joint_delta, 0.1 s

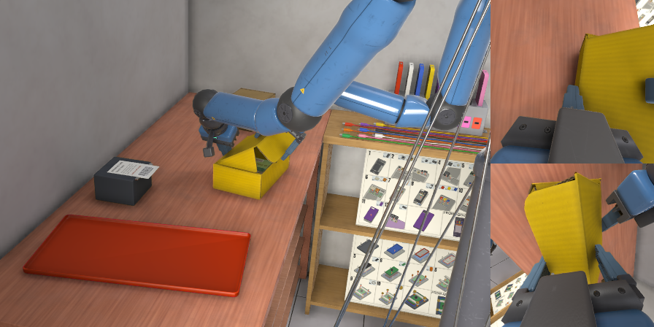R joints -26 -2 104 -6 -72 -79, 497 -33 114, 49 13 -86, 83 23 51, 86. L joints -8 27 56 34 -70 -75, 618 20 72, 16 -56 -81, -96 -26 -1, 0. Torso joints 774. Base. Camera -335 1136 725, 56 -71 -43, -77 -64 4

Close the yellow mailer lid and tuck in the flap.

R509550469513444487508 L499498502504494501501 B500500500
